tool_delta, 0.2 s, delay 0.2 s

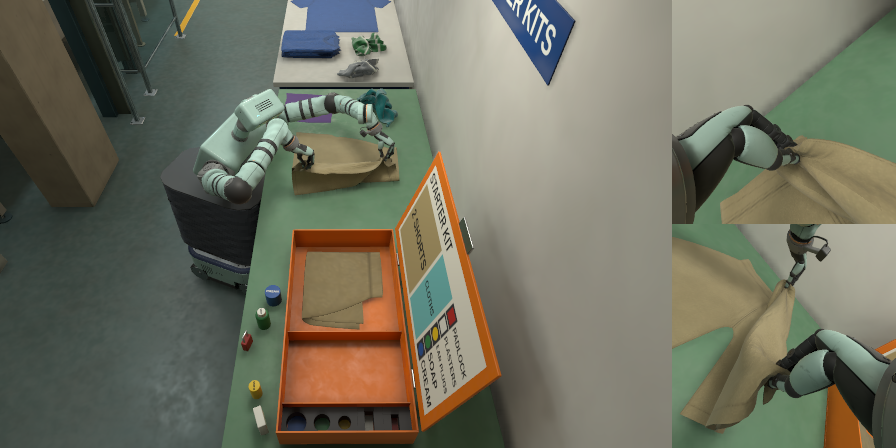R -113 1089 1294, 0 100 0, 100 0 1, 0, tips 13 30 105, 18 40 105, 3 40 106. L 209 1130 1392, -4 97 -26, -99 -1 13, 0, tips 12 -31 105, 19 -42 106, 4 -42 104. Base. Camera 1238, 0 74 67, 100 0 0

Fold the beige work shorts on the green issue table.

R501499495500497500500t506541474i495472481m502484489 L497501494501518500500t507456471i494530481m501512492 B500500500
